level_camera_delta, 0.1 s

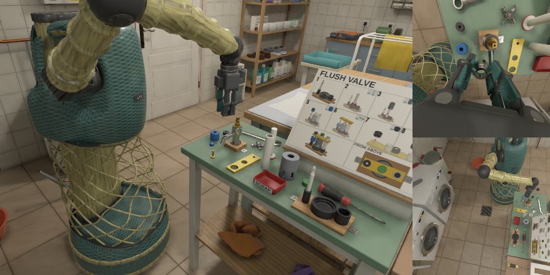R 90 414 982, 0 100 0, 40 0 -92, 34. Camera 587, 2 48 88, 100 -3 0

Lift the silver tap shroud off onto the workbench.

R497498500500500500491
